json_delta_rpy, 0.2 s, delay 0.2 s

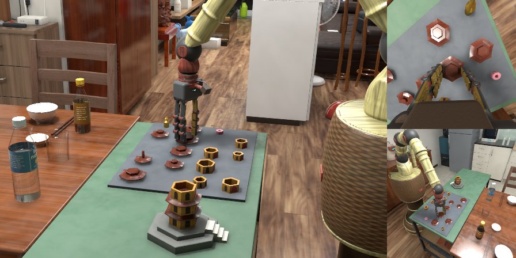R 628 -185 44, 0 0 -100, -52 -85 0, 53. Base. Camera 337 1301 649, 17 -92 -37, -98 -19 2

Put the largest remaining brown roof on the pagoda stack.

{"arm": {"grip": 0.22}}
